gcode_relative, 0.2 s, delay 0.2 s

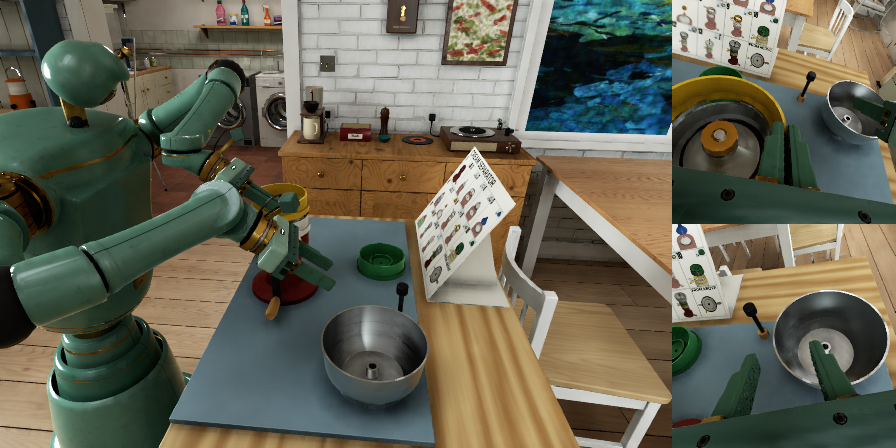R 654 -210 203, 78 14 -60, 17 -99 -1, 50. L 529 -51 255, 84 0 -54, 1 -100 1, 3. Base. Camera 720 -783 593, -8 89 -45, 100 9 1

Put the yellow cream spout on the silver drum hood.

T2 G91 G1 X-0.1 Y0.2 Z-6.4 A-0.2 B0.4 C0.0 S0.0
